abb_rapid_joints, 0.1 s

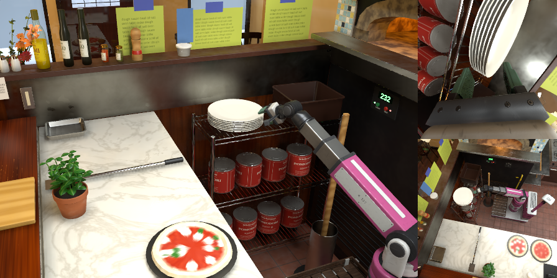R joints -17 117 89 95 2 -58 64, 705 244 1154, 81 29 -51, 30 54 79, 58. Camera -897 1182 1989, 82 -33 -47, -36 -93 1
MoveAbsJ [-17.2,117.0,88.9,94.9,2.3,-57.5,63.6], vmax, fine, tool0;
g_MoveTo 58.0;

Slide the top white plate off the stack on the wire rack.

MoveAbsJ [-16.6,114.9,94.6,100.6,6.3,-56.1,75.3], vmax, fine, tool0;
